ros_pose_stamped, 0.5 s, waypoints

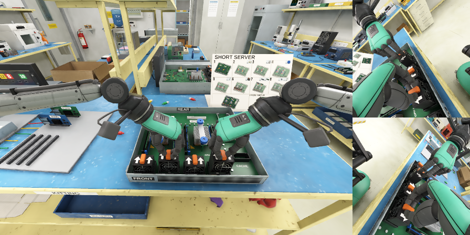R 397 -136 111, 4 0 -100, 1 100 0, 8, tips 15 34 124, 23 57 125, 7 57 125, -10 43 56, -22 42 51. L 399 22 111, -1 -1 -100, 1 100 -1, 8, tips 13 -34 124, 23 -57 125, 5 -57 125, -10 -43 56, -22 -42 51. Base. Camera 160 0 430, 79 0 -62, 0 -100 0
right_pose: {position: {x: 0.3973, y: -0.1357, z: 0.1110}, orientation: {x: 0.006, y: 1.000, z: 0.001, w: 0.018}}
right_gripper: {position: 0.0082}
right_thumb: {thumb_x: 0.0150, thumb_y: 0.0341, thumb_z: 0.1240}
right_index: {index_x: 0.0235, index_y: 0.0574, index_z: 0.1249}
right_middle: {middle_x: 0.0066, middle_y: 0.0572, middle_z: 0.1252}
right_ring: {ring_x: -0.0101, ring_y: 0.0431, ring_z: 0.0558}
right_little: {little_x: -0.0219, little_y: 0.0416, little_z: 0.0510}
left_pose: {position: {x: 0.3994, y: 0.0224, z: 0.1110}, orientation: {x: -0.006, y: -1.000, z: 0.006, w: 0.005}}
left_gripper: {position: 0.0082}
left_thumb: {thumb_x: 0.0133, thumb_y: -0.0341, thumb_z: 0.1243}
left_index: {index_x: 0.0226, index_y: -0.0573, index_z: 0.1254}
left_middle: {middle_x: 0.0049, middle_y: -0.0573, middle_z: 0.1252}
left_ring: {ring_x: -0.0101, ring_y: -0.0430, ring_z: 0.0559}
left_little: {little_x: -0.0218, little_y: -0.0417, little_z: 0.0511}
base: {forward: 0.0000, left: 0.0000, turn_left: 0.000}

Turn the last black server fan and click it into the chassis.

right_pose: {position: {x: 0.3968, y: -0.1357, z: 0.1005}, orientation: {x: 0.005, y: 1.000, z: 0.001, w: 0.015}}
right_gripper: {position: 0.0000}
right_thumb: {thumb_x: 0.0180, thumb_y: 0.0615, thumb_z: 0.1122}
right_index: {index_x: 0.0214, index_y: 0.0459, index_z: 0.1201}
right_middle: {middle_x: 0.0055, middle_y: 0.0424, middle_z: 0.1181}
right_ring: {ring_x: -0.0102, ring_y: 0.0433, ring_z: 0.0556}
right_little: {little_x: -0.0216, little_y: 0.0416, little_z: 0.0510}
left_pose: {position: {x: 0.3996, y: 0.0228, z: 0.1006}, orientation: {x: -0.006, y: -1.000, z: 0.006, w: 0.005}}
left_gripper: {position: 0.0000}
left_thumb: {thumb_x: 0.0162, thumb_y: -0.0619, thumb_z: 0.1132}
left_index: {index_x: 0.0207, index_y: -0.0439, index_z: 0.1202}
left_middle: {middle_x: 0.0053, middle_y: -0.0428, middle_z: 0.1173}
left_ring: {ring_x: -0.0102, ring_y: -0.0433, ring_z: 0.0558}
left_little: {little_x: -0.0214, little_y: -0.0417, little_z: 0.0511}
base: {forward: 0.0000, left: -0.0001, turn_left: 0.000}
